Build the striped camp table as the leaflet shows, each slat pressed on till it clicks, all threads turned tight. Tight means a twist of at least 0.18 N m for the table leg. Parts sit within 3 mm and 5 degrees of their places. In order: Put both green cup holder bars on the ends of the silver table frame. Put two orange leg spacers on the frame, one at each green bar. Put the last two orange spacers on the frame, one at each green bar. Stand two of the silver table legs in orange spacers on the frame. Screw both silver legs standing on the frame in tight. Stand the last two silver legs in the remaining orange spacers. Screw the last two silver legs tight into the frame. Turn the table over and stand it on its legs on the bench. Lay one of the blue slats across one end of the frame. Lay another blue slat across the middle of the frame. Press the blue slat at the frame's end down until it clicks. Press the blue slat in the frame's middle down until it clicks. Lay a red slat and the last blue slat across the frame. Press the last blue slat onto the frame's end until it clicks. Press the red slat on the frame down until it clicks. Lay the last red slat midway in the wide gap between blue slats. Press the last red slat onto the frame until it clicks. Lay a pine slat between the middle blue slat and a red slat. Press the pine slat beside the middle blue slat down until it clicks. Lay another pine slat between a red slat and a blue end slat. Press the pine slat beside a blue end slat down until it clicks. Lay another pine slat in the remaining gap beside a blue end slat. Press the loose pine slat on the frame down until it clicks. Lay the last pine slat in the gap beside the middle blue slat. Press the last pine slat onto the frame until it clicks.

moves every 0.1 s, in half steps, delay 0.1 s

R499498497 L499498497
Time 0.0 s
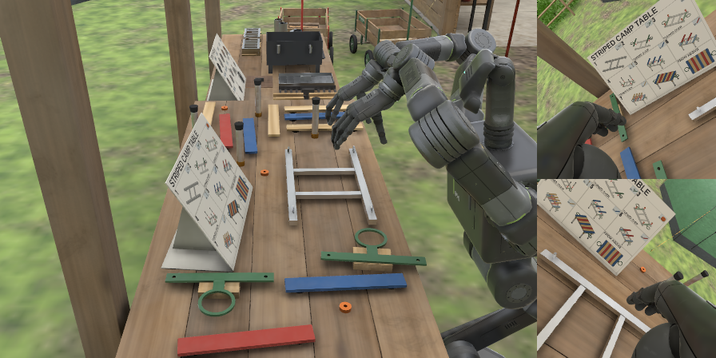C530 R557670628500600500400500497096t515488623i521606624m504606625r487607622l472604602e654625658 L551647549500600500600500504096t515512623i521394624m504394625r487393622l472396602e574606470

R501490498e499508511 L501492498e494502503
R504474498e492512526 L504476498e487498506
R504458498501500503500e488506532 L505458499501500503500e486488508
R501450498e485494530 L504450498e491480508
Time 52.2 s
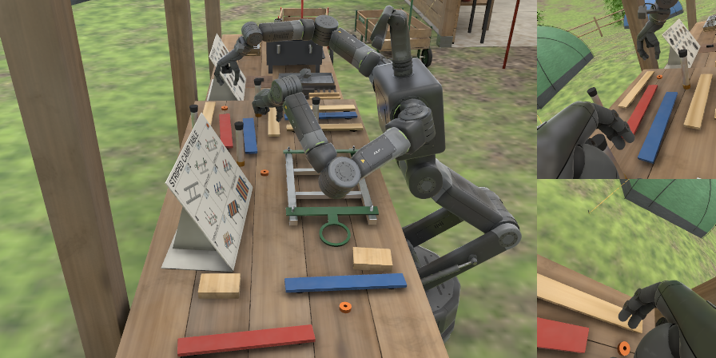C530 R454691773502600499405502531042t515519624i524575625m506575625r490540566l479539559e553645790 L497680661510592538570521431042t515482624i523425625m506425625r490460566l479461560e544688573

R479576573503574502500 L478596499470504508500
R487576559503568502500 L485602482472504509500
R493572544502560501500 L494604471473504510500
R497566529502552501500 L500598463476504509500
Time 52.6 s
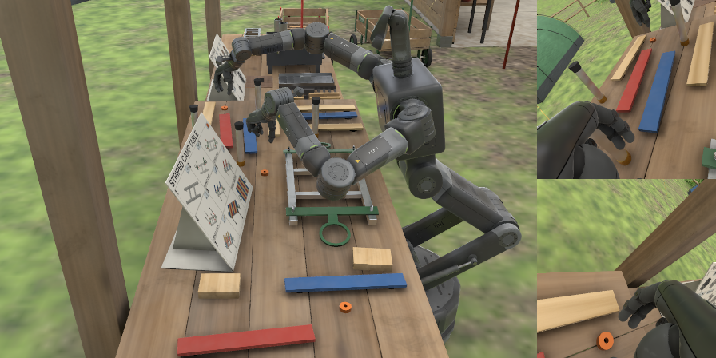C530 R449708789500600500435501576042t515519624i524575625m506575625r490540566l479539559e544651784 L492701661506598517566509425042t515482624i523425625m506425625r490460566l479461560e543692576

R499558518502544501500 L503584463480502507500
R500540507500532500500 L504558470485500505500
R502524501500520500500 L504534481492500502500e510504490
R503510499 L503514490496502502500
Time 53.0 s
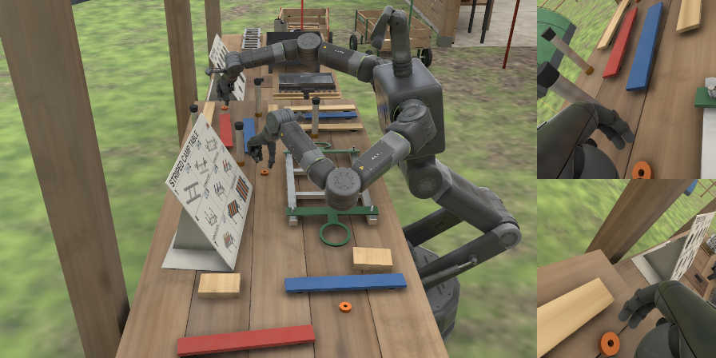C530 R448720794500600500463500593042t515519624i524575625m506575625r490540566l479539559e537659776 L491719653501600502564501424042t515482624i523425625m506425625r490460566l479461560e548697572

L503506495
R503498499 L501502498500500500500
R503498499500500500500
L503498499
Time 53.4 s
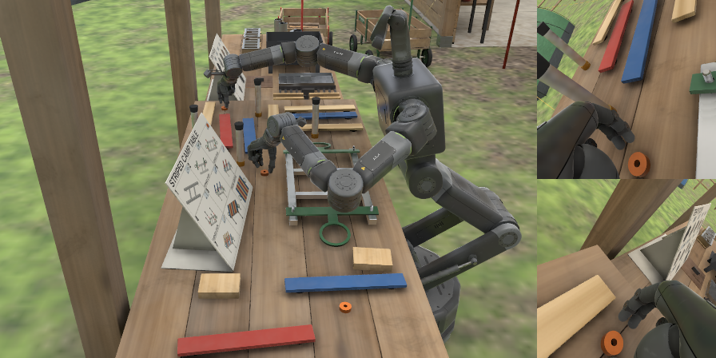C530 R448722794500600500466500594042t515519624i524575625m506575625r490540566l479539559e536660775 L492722652500600500564500423042t515482624i523425625m506425625r490460566l479461560e549697571

hold
hold
hold
R502496497
R503494495 L502498497
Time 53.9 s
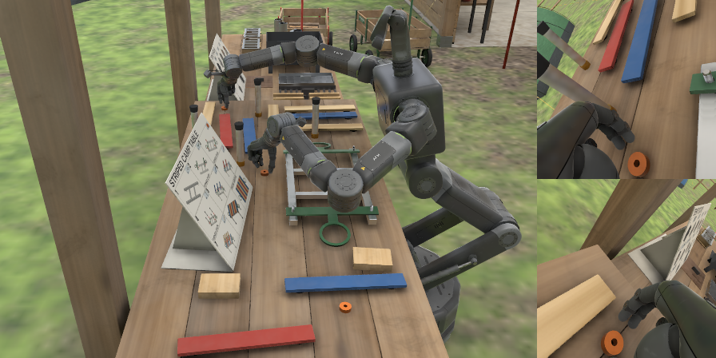C530 R448722794500600500466500594042t515519624i524575625m506575625r490540566l479539559e536661775 L492722652500600500564500423042t515482624i523425625m506425625r490460566l479461560e549697571

hold
hold
hold
R501512498t500503500i500497500m500497500 L501510498t500496500i500503500m500504500
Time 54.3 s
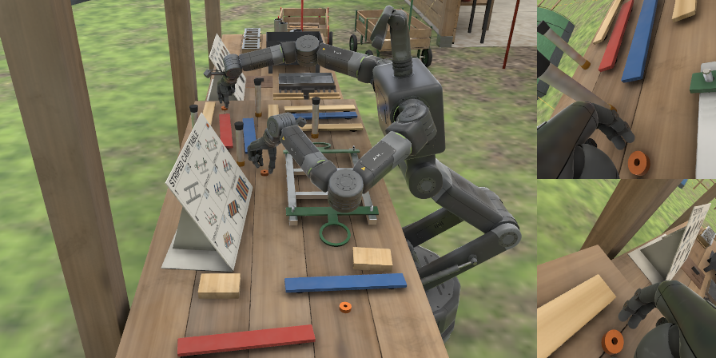C530 R448722794500600500466500594042t515519624i524575625m506575625r490540566l479539559e536660775 L492722651500600500564500423042t515482624i523425625m506425625r490460566l479461560e549697571

R501524498t500509500i500491500m500491500 L501522498t500490500i500509500m500509500
R501522498t500511500i500489500m500489500 L501520498t500488500i500511500m500512500
R503510499t500510500i500488500m500489500 L502510501t500489500i500512500m500512500
Rt500508500i500495500m500496500 L503504499t500498500i500501500m500501500r500500499l500500499
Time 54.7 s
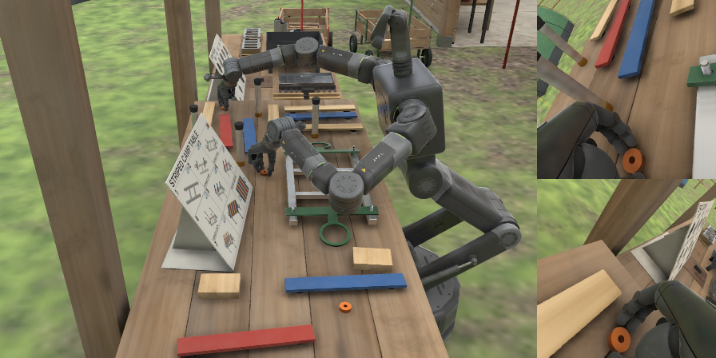C530 R448726794500600500466500594026t515526624i524568625m506567625r490540566l479539559e535663775 L491725651500600500564500423026t515474624i524433625m506433625r490460566l479461560e550699571

Rt500499500i500500499m500501500 Lt500494498i500501499m500501498r500500498l500499498
Rt500504499i499498499m500499499r500500499l500500499 Lt501490497i499502499m500502498r500500497l501500497
Rt500507497i499495498m500496498r500500497l500500497 Lt501491497i499503499r500500497l501499497
Rt501508498i499495499 Lt501491498i499505499m500506499r500500497
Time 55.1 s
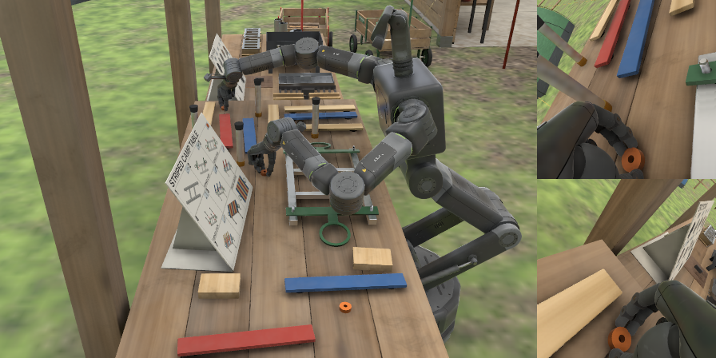C530 R448726794500600500466500594022t515528624i524565625m506565625r490540566l479539559e535663775 L492726651500600500564500423021t515471624i524435625m506435625r490460565l479461558e550699571

Rt501509498i499494499m500495499r500500497 Lr500500497l501500498
Rr500500497l501500498 Lr500500497l500500498
Rr500500497l501501498 Lr500500497l500500498
R503494499r500500497l500501498 L503494499
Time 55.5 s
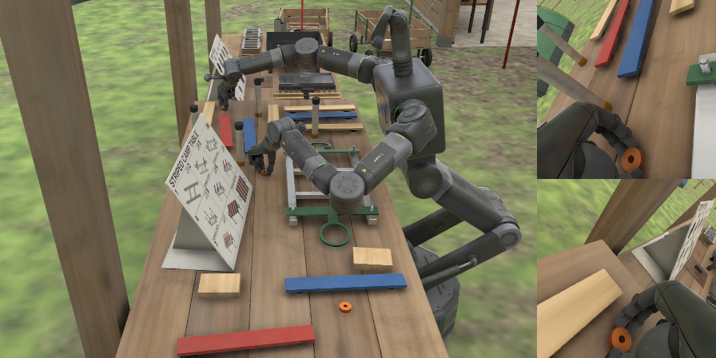C530 R448726794500600500466500594020t515528624i524564625m506563625r490540562l479539556e535663775 L492726651500600500564500423021t515471624i523435625m507436625r490460561l479460555e550699571

R504484498500498500500r500500497l500500498 L502488497r500499497l500499498
R508460486500488500500 L503476486
R518438469500476500500r500501497l500501498 L508468470
R533428438500460500500 L517468443m499504498r499499498l500499498
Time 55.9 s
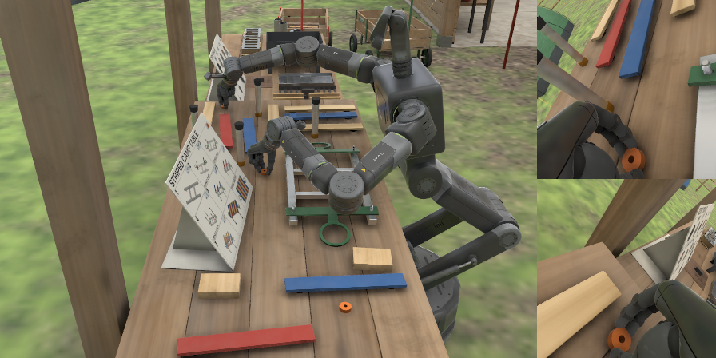C530 R448723792500600500463500593020t515528624i523564625m506563625r490540559l479540553e537660776 L492724650500600500564500423021t516471624i523435625m507436625r490459558l479459553e550698570

R544434408500448500500 L522472418503500499500
R551448386500442500500r499501499l500501499e543458538 L526474407
R556462378501442498500e538466526 L527474405
R559474377499444497500e529480521 L528474410
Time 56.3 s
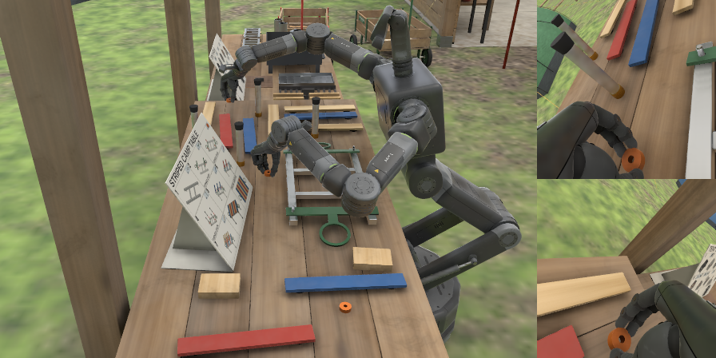C530 R456709775500600500433500574020t515528624i523564625m506563625r490541557l478541552e547650787 L496718634500600501564501423021t516471624i523435625m506436625r490458556l478458551e560694560

R559480377498444499500r500502499e520486514 L529478417501500498500
R562482376498444499500e516486509 L528478424
R565484374499444497500e507484500 L527476428
R566486377499444497500e500486493 L529480434
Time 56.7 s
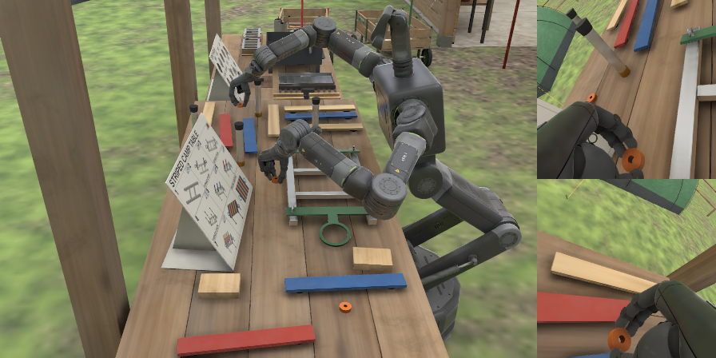C530 R469704748500600501408499540020t515528624i523564625m506563625r490543556l478542551e552646790 L502713616500600502564501423021t516471624i523435625m506436625r490458556l478458551e573689550

R566486377498444499500e496488491 L528480435
R568490378498444499500e490488485 L526480439
R570492381498444499500e483490477 L525484445t499491498r500499500
R572494382498444499500e481488473 L521484447
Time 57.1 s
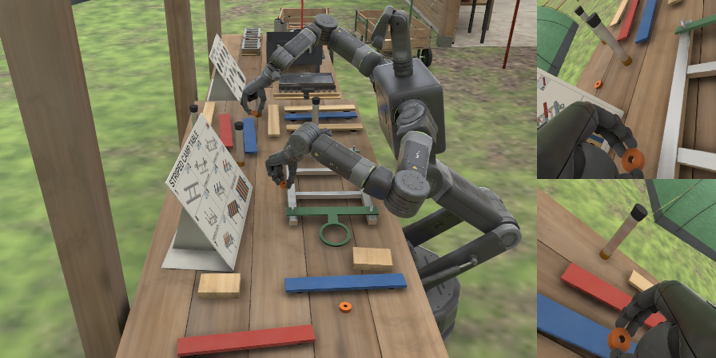C530 R484702721500600501400500499020t515528624i523564625m506563625r490543556l478542551e551643788 L507709602500600502564501423021t516471624i523435625m506436625r490458556l478458551e585683544

R574498383498444499500 L520486449
R577504382498442499500 L517490450498500499500
R575512389498442499500e467496453 L514496451497500501500
R568526401498444499500 L511506456
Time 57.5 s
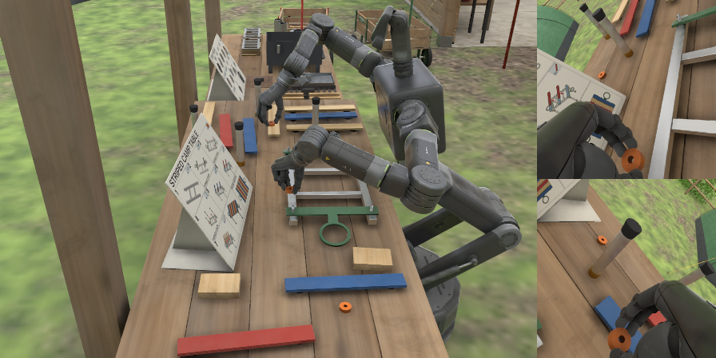C530 R500702695500600501410500457020t515528624i523564625m506563625r490543556l478542551e546641781 L511706590501600502564501423021t514471624i523435625m506436625r490457556l478458551e594678542

R562538416498448499500 L508516461497500501500
R542538446498460499500 L505518475
R521526475498476499500 L501514489
R509514492498488499500 L501508498
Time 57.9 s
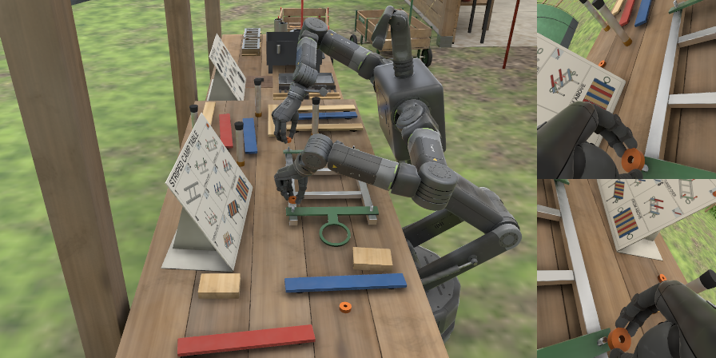C530 R512708677500600501431501427020t515528624i523564625m506563625r490543556l478542551e539643772 L513709581500600500564500423021t514471624i523435625m506436625r490457556l478458551e599675541

R504506498 L503502499
R503502499
L502498501
hold
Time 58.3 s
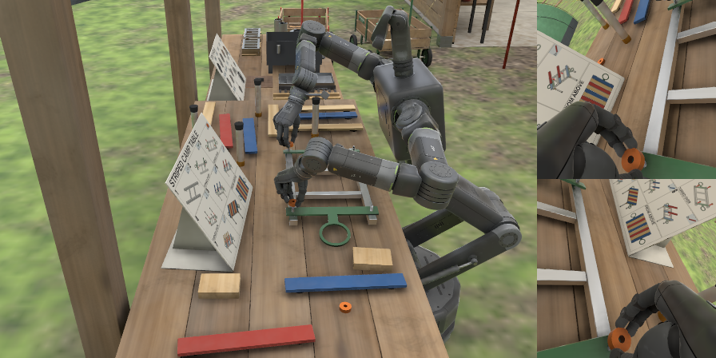C530 R513711675500600500435500424020t515528624i523564625m506563625r490543556l478542551e538645771 L513711581500600500564500423021t514471624i523435625m506436625r490457556l478458551e600675541

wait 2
Lt501491498
R501498505 L502496504
R500500507 L501496505
hold
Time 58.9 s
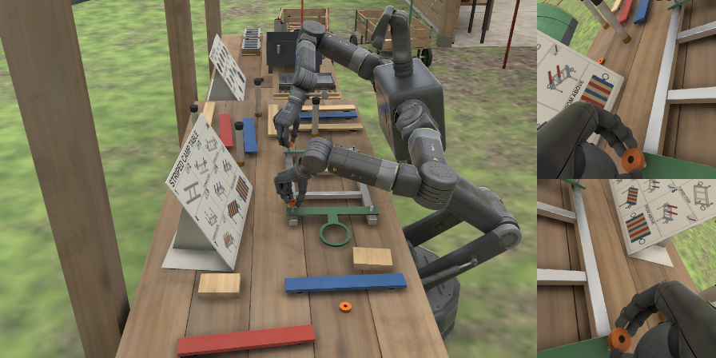C530 R513711676500600500435500424020t515528624i523564625m506563625r490543556l478542551e538645771 L513711581500600500564500423021t515471624i523435625m506436625r490457556l478458551e599675541

hold
L502498501
hold
R502498501
R499500502499500502500 L504500500
R499504502 L504504500
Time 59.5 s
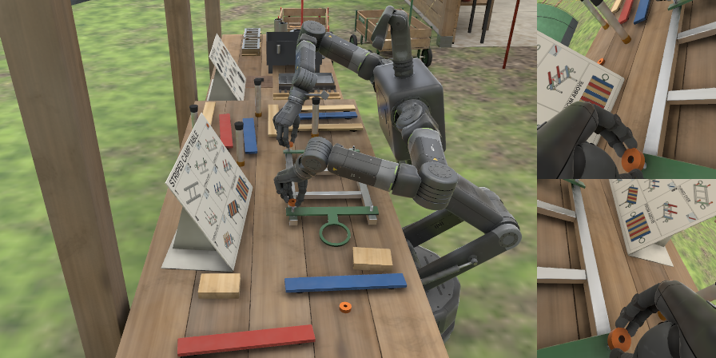C530 R513711676500600500435500424020t515528624i523564625m506563625r490543556l478542551e538645772 L513711581500600500564500423021t515471624i523435625m506436625r490457556l478458551e599675541

R501506503 L502506501
R503506502 L502506501
R502506501 L502506501
R502508501 L502506501
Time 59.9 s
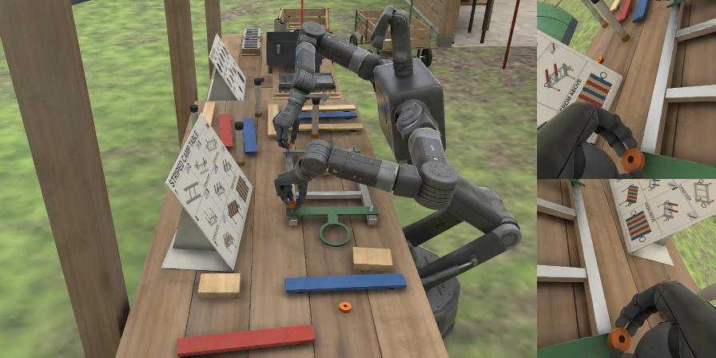C530 R513713676500600500435500424020t515528624i523564625m506563625r490543556l478542551e538646772 L513713581500600500564500423021t515471624i523435625m506436625r490457556l478458551e600675541

R501508503 L502508501
R502508501 L502508501
R502508501 L503508502
R503506502 L502506504
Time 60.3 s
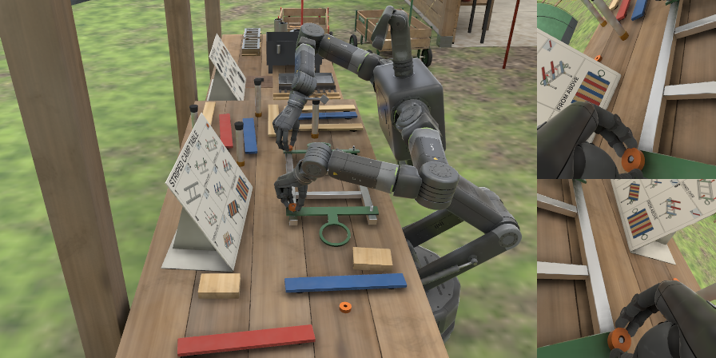C530 R513715676500600500435500424020t515528624i523564625m506563625r490543556l478542551e537647772 L513715581500600500564500423021t515471624i523435625m506436625r490457556l478458551e600675541

R501506503 L501506503
R501506503 L502508501
R501508503 L502508501
R502506501
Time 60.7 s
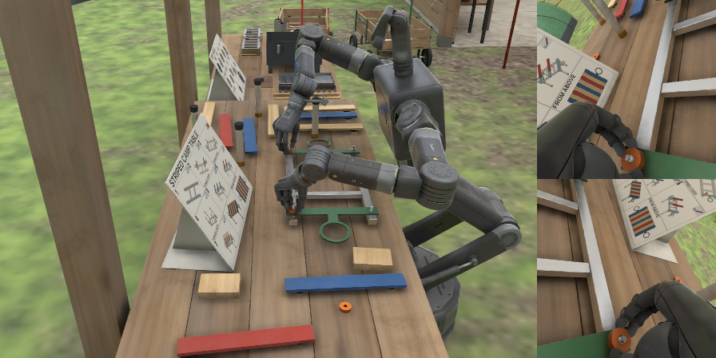C530 R513717676500600500435500424020t515528624i523564625m506563625r490543556l478542551e537649771 L513717581500600500564500423021t515471624i523435625m506436625r490457556l478458551e600675541

Rt500509498i500496499
hold
hold
R502496501t500505499i500498499m500498499e501492498 Lt501495499i500503499m500502499
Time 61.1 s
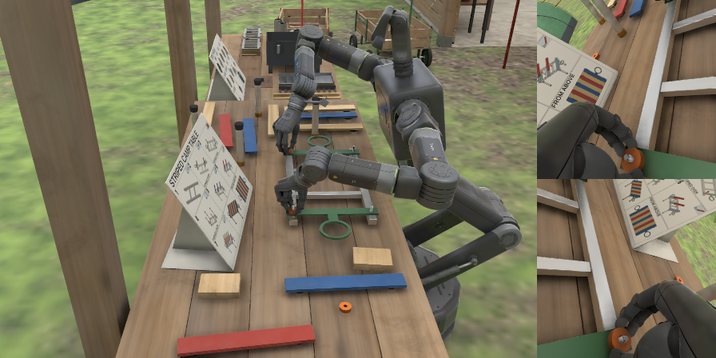C530 R513718676500600500435500424020t515528624i524564625m506563625r490543556l478542551e536649771 L513717581500600500564500423021t515471624i523435625m506436625r490457556l478458551e600675541

R502492501t501500500i499500500m500499500 L502492501t500501500i500501500m500501500
Rt500499500i500501500m500501500 Li500499500m500499500
R501494503t500499500i500502500m500502500 L502492504t500502500i500498500m500498500
R502486504t500498500i500503500m500503500 L502486504t500502500i500498500m500498500
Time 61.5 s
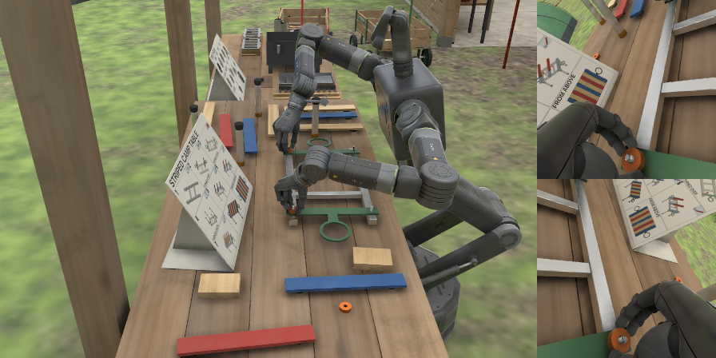C530 R513717676500600500435500424023t515526624i524565625m506564625r490543556l478542551e537648771 L513717581500600500564500423024t515473624i524434626m506434625r490457556l478458551e600675541

R503474502t500497500i500503500m500503500 L502474501t500503500i500497500m500497500
R502456501t500492500i500508500m500509500r500498504l500498502 L502456501t500508500i500492500m500492500r500500503l500501503
R501444503i500508500m500509500r500499503l500499503 L502444501r500501504
R501448503r500498507l501498505 L502448501r500502507l501502506
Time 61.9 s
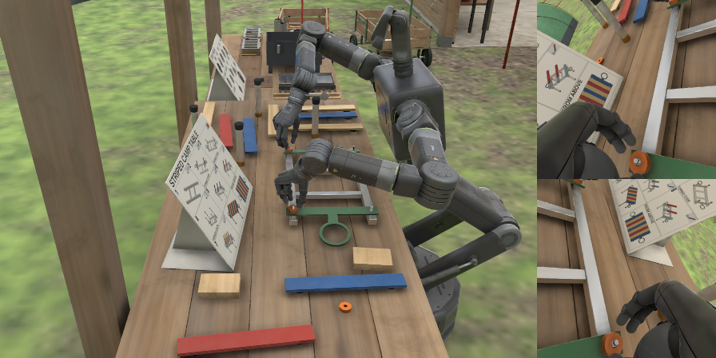C530 R513710676500600500435500424035t515521624i524571625m506571625r490542558l478541552e538645772 L513710581500600500564500423035t515478624i524428625m506428625r490458558l478459552e600675541

R502464501l500499504 L501462503
R502482501r500500504l500500503e504486493 L501480503m501499500r500500503l500500503
Rr500500502l500500502 Lr500500502l500500502
Rr500500502 Lr500500502l500500502
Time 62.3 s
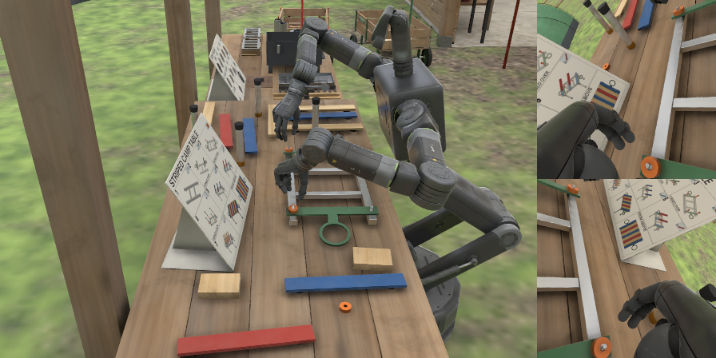C530 R513704676500600500435500424042t515518624i524575625m506575625r490541564l478540557e540641772 L513704581500600500564500423041t515481624i524425625m506425625r490459563l478460557e598676541

Rl501500501
Rr500500502l501500501 Lr500500502
B500501507
Rl500499501 B501504518
B501507531
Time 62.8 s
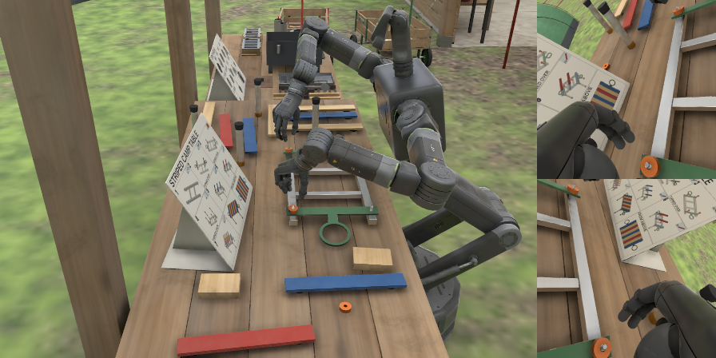C530 R513704675500600500436500423042t515518624i524575625m506575625r490541566l479540559e539641771 L514704580500600500564500424042t515481624i524425625m507425625r490459566l478461559e599675541

B501510543
L503498499 B501512554
B501514562
B501516569
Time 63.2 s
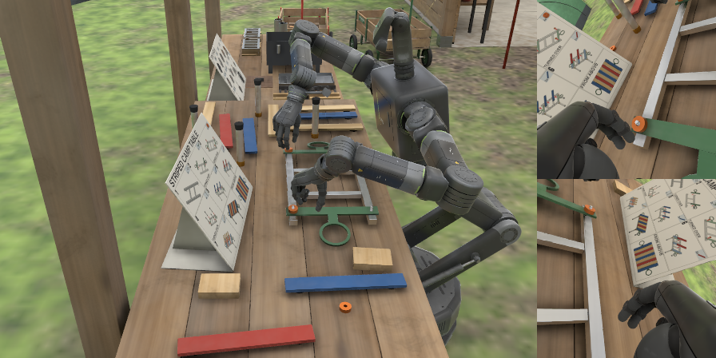C530 R514704658500600500446500416042t515518624i524575625m506575625r490541566l478539559e528641756 L526704563500600500573500432042t515481624i524425625m507425625r490459566l478461559e616675535

B501516572
B501516574
B501517575
B501516572
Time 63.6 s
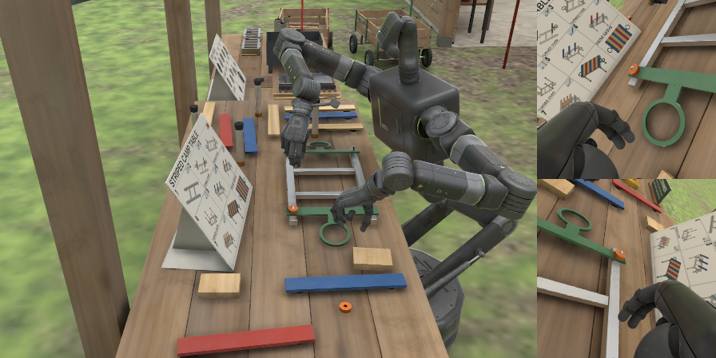C530 R521704627500600500465500406042t515518624i524575625m506575625r490541566l478539559e514641727 L554704538500600500586500450042t515481624i524425625m507425625r490459566l478461559e647675529

B501515567
B501513559
B501511550
B501509539
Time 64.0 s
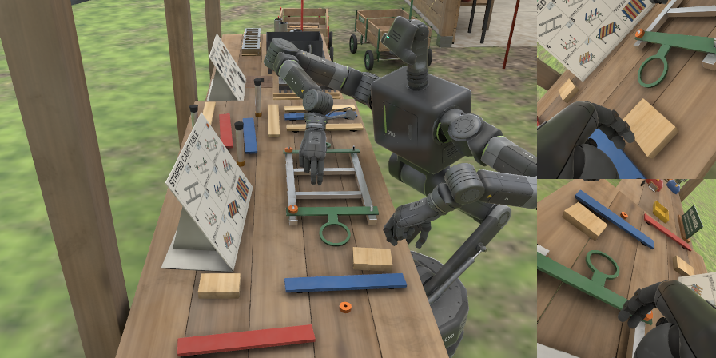C530 R534704601500600500485500401042t515518624i524575625m506575625r490541566l478539559e506641697 L584704520500600500595500468042t515481624i524425625m507425625r490459566l478461559e677675531

B501506527
B501503514
hold
hold
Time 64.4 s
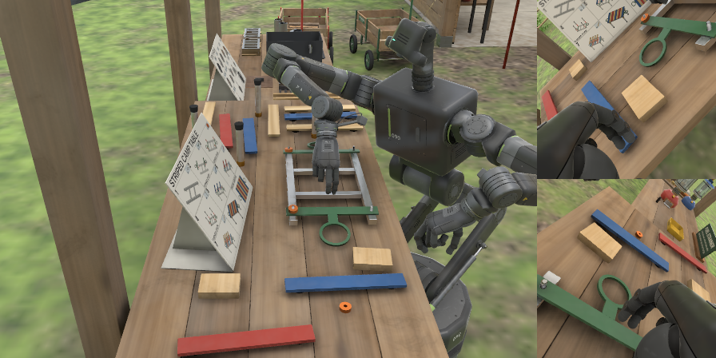C530 R541704590500600500494500400042t515518624i524575625m506575625r490541566l478539559e504641684 L598704514500600500597500477042t515481624i524425625m507425625r490459566l478461559e690675533

hold
hold
hold
hold
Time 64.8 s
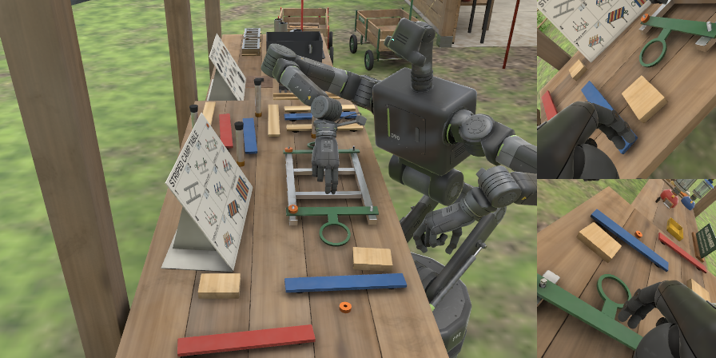C530 R540704590500600500494500400042t515518624i524575625m506575625r490541566l478539559e504641684 L597704514500600500597500477042t515481624i524425625m507425625r490459566l478461559e689675533

hold
R498478503 L498494503
R497452505 L498490503
R492418507 L496486500
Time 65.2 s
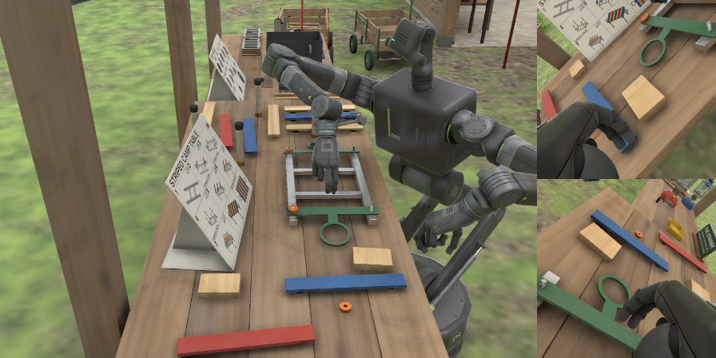C530 R540702590500600500494500400042t515518624i524575625m506575625r490541566l478539559e505640684 L597704514500600500597500477042t515481624i524425625m507425625r490459566l478461559e689676533

R485390510502500501500 L491484499
R475376516503498502500e519458527 L483484497
R465374524504498500500e518464529 L475488495
R453382533506498501500e514474529 L467494493
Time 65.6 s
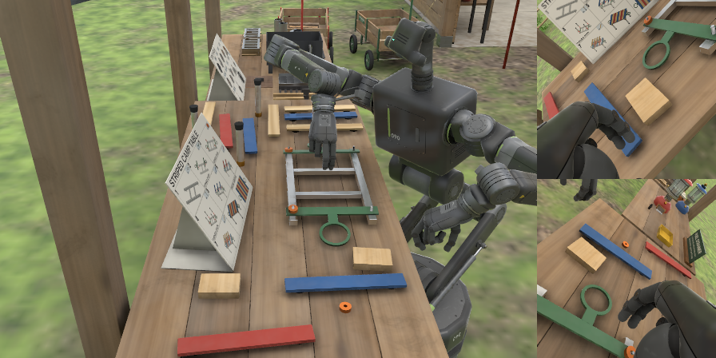C530 R537681592499600501494501400042t515518624i524575625m506575625r490541566l478539559e507633689 L595701513500600500597500477042t515481624i524425625m507425625r490459566l478461559e686677531

R442390545508498502500e511482529 L462500490
R433400556508498502500e508488534 L457504487
R426414566508496502500e505496535 L452508484
R420426576505492503500e501502538 L446510481
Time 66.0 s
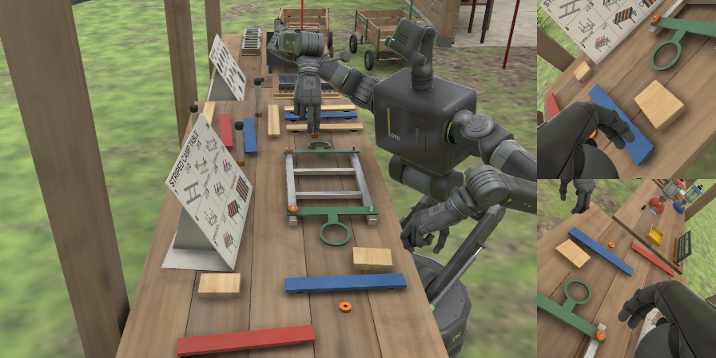C530 R525657601498600506496506400042t515518624i524575625m506575625r490541566l478539559e510629696 L587701511500600500597500477042t515481624i524425625m507425625r490459566l478461559e676682528

R413442584506488501500e499510538 L443514479
R409458591506482501500e495518536 L439516477
R407476590504478500500e493524533 L440518475497498501500
R402492591503478499500e491528532 L438518471
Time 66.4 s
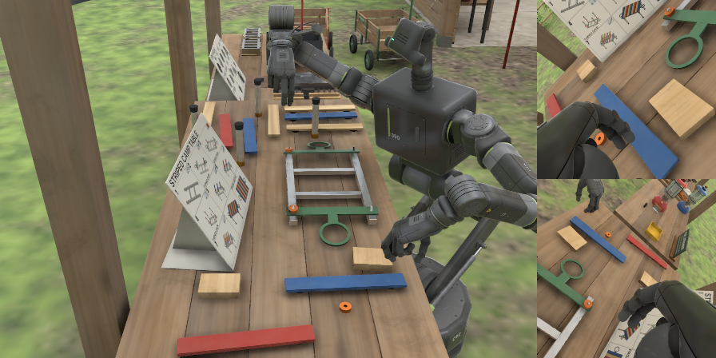C530 R506644618496599510505510401042t515518624i524575625m506575625r490541566l478539559e510631705 L575705506500600501597500477042t515481624i524425625m507425625r490459566l478461559e663686525

R403508589501478498500e491528527 L440516472
R403526585499478497500 L440516472500498500500
R402540578499480497500 L440516472500496500500
R406560564497480498500 L441516473
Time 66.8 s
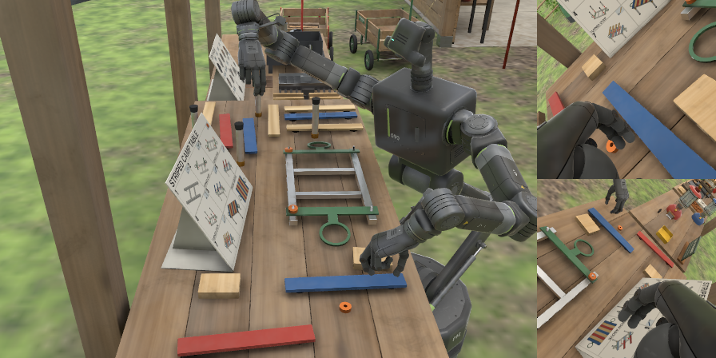C530 R484646637497600509522510403042t515518624i524575625m506575625r490541566l478539559e508638712 L561709499500600500598500478042t515481624i524425625m507425625r490459566l478461559e648688524

R409578554495480497500 L446516474497498501500
R417592540495480497500e485538494 L451516477497498501500
R429600528494482499500 L458514481499496502500
R440612516494482499500 L466514483
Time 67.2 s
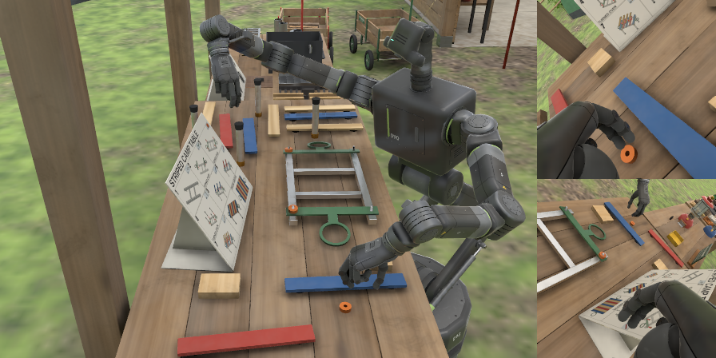C530 R464662649499600505536505407042t515518624i524575625m506575625r490541566l478539559e504647713 L549713493501600500598499480042t515481624i524425625m507425625r490459566l478461559e634687525

R449620508496480500500 L471514486
R462620501496480500500 L478514490
R470616499498480499500e490544469 L485514494
R480612498498482499500e488540465 L490512497
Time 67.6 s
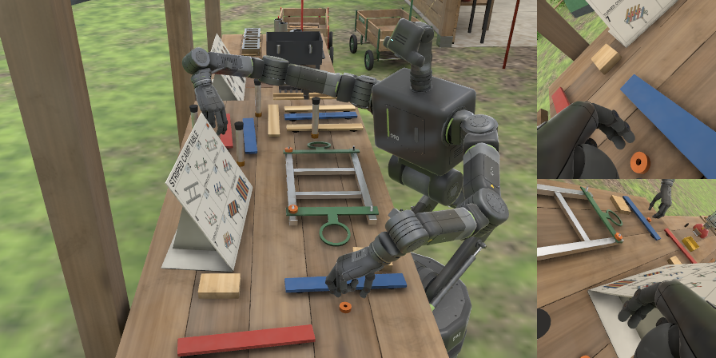C530 R453688651500600501549501413042t515518624i524575625m506575625r490541566l478539559e501659709 L542717490500600500598500481042t515481624i524425625m507425625r490459566l478461559e626686527

R488602498497484501500e490542469 L493512496500498500500
R494594499499484502500e494542471 L497512498
R497586498499486502500e494538471 L498512499
R498560499500490500500 L500508500
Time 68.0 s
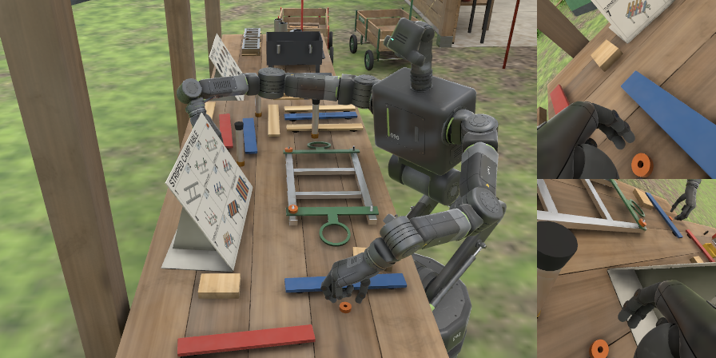C530 R449712651500600500560500420042t515518624i524575625m506575625r490541566l478539559e499668703 L540720489500600500598500482042t515481624i524425625m507425625r490459566l478461559e623686528

R501534498500494500500 L502502501
R503514499
R503506502 L504498500
hold
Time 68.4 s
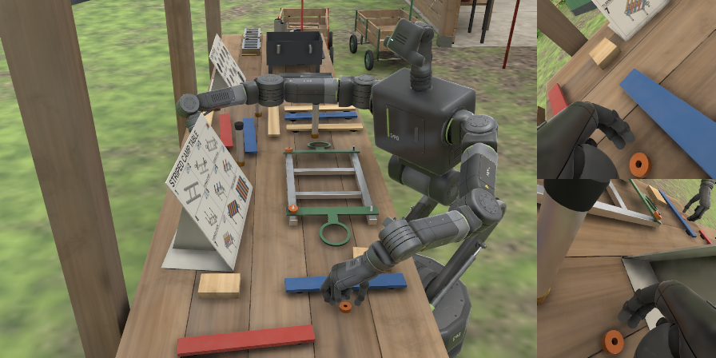C530 R448722650500600499564499423042t515518624i524575625m506575625r490541566l478539559e498672700 L540721489500600500598500482042t515481624i524425625m507425625r490459566l478461559e623687528

hold
hold
L502498501
R503496499
R505496499 L503498499
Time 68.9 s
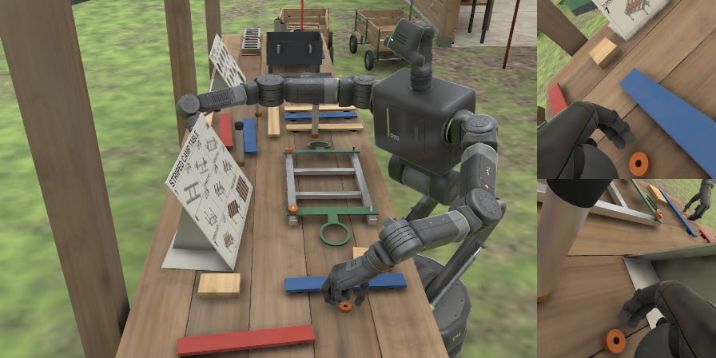C530 R448722650500600500564499423042t515518624i524575625m506575625r490541566l478539559e498672700 L540722489500600500598500482042t515481624i524425625m507425625r490459566l478461559e623687528

hold
R504496500
hold
hold
R502510501t500503500i500497500m500497500 L503512502t500497500i500503500m500503500
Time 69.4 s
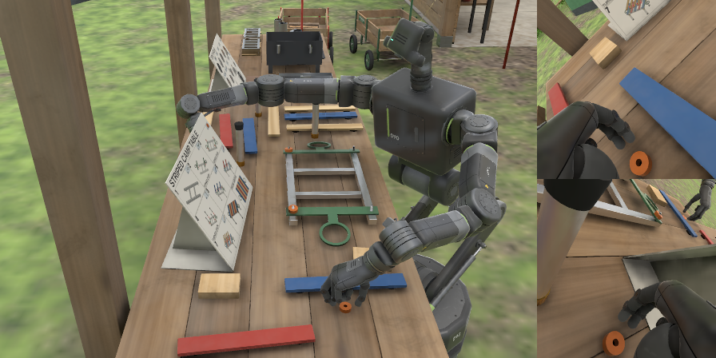C530 R449722650500600500564499423042t515518624i524575625m506575625r490541566l478539559e498672700 L540722489500600500598500482042t515481624i524425625m507425625r490459566l478461559e622687528

R502522501502498501500t500509500i500491500m500491500 L505524503499500502500t500491500i500509500m500509500
R504522500t500512500i500488500m500488500 L503522502t500488500i500512500m500512500
R503510499t500511500i500488500m500488500 L502512501t500488500i500512500m500512500
R503504502i500494500m500494500 Lt501498499i500502499m500502499r500500499
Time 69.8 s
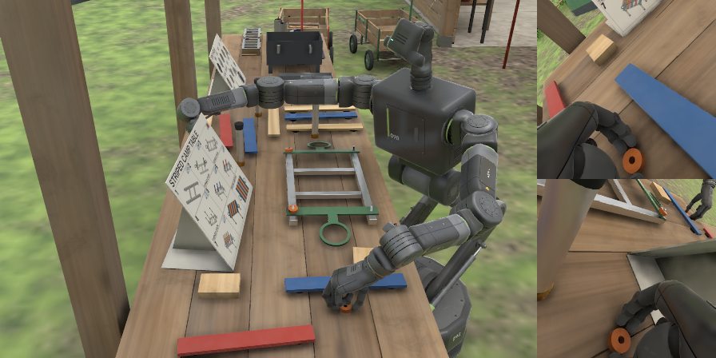C530 R448726650500600500564500423027t515525624i524567626m506567626r490541566l478539559e498674699 L540725489500600500598500482026t515474624i524433626m507433626r490459566l478461559e624689528

Rt500501499i500499499m500499499 Lt501494498i499502499m499501499r500500498l501500499
Rt501507498i499498499m500498498r500500498l500500499 Lt502490497i499503499m499503498r500500497l501500497
Rt502511497i499496499m500496498r500500497l501500497 Li499504499r500500497
R502502501 Li500505499m500505499r500500497l501500497
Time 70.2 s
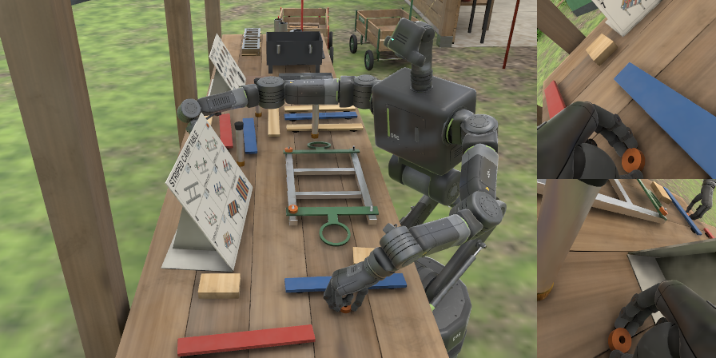C530 R449726650500600500564500423022t514527624i524564625m507564625r490541566l478539559e498674699 L540726489499600500598500482022t515472624i524435625m506435625r490459564l479460558e623690528

Ri499494498m499494498r500500497l501501497 Lt501490498r500500497
Rr500500497 Lr500500497l500500498
Rr500500497l501501498 Lm500504498r500500497l500500498
R502496501i499495499r500500497l500500498 L502496501
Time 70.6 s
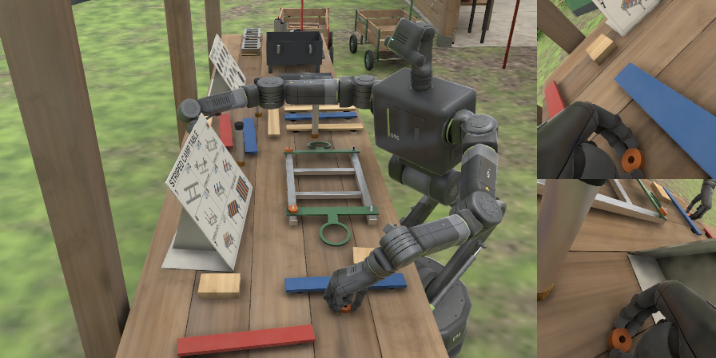C530 R449726650500600500564500423020t515528624i524563625m506563625r490541562l479540556e498674699 L540726489499600500598501482021t515472624i524436625m506436625r490460561l479460555e623690528

R503490502 L503488502r500499497l500499498
R509472505500498500500r500501497l500500498 L504466505500496500500
R521454507500492500500 L509444505500492500500
R547444506498482499500 L518432513500490500500r500499499l500499499
